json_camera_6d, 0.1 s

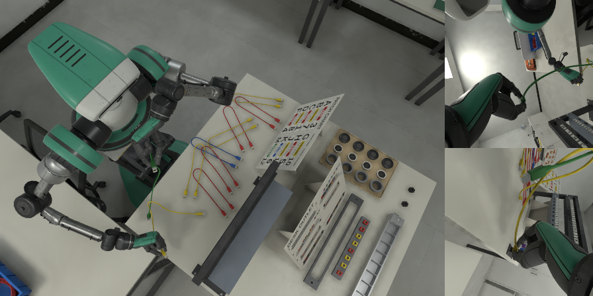R -249 429 1171, 55 76 33, 74 -63 24, 2, tips 15 34 124, 16 57 125, 7 45 63, -11 42 56, -22 42 51. L -206 42 835, 21 94 25, 97 -24 8, 2, tips 17 -35 124, 17 -58 125, 7 -45 63, -10 -44 55, -22 -42 50. Base. Camera 1310, 0 -36 -93
{"right": {"position": [-0.249, 0.429, 1.171], "rotation": [-0.391, -0.115, 0.913, 0.736, -0.634, 0.236], "gripper": 0.002, "thumb": [0.015, 0.034, 0.124], "index": [0.016, 0.057, 0.125], "middle": [0.007, 0.045, 0.063], "ring": [-0.011, 0.042, 0.056], "little": [-0.022, 0.042, 0.051]}, "left": {"position": [-0.206, 0.042, 0.835], "rotation": [-0.136, -0.226, 0.964, 0.968, -0.239, 0.080], "gripper": 0.002, "thumb": [0.017, -0.035, 0.124], "index": [0.017, -0.058, 0.125], "middle": [0.007, -0.045, 0.063], "ring": [-0.010, -0.044, 0.055], "little": [-0.022, -0.042, 0.050]}, "base": [0.000, 0.000, 0.000]}

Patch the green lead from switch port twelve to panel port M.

{"right": {"position": [-0.246, 0.427, 1.172], "rotation": [-0.394, -0.104, 0.913, 0.731, -0.638, 0.242], "gripper": 0.000, "thumb": [0.017, 0.050, 0.118], "index": [0.019, 0.041, 0.119], "middle": [0.007, 0.045, 0.063], "ring": [-0.011, 0.043, 0.056], "little": [-0.022, 0.042, 0.051]}, "left": {"position": [-0.206, 0.042, 0.835], "rotation": [-0.136, -0.227, 0.964, 0.968, -0.239, 0.080], "gripper": 0.000, "thumb": [0.018, -0.047, 0.120], "index": [0.019, -0.045, 0.120], "middle": [0.007, -0.045, 0.063], "ring": [-0.010, -0.044, 0.055], "little": [-0.022, -0.042, 0.050]}, "base": [0.000, 0.000, 0.000]}
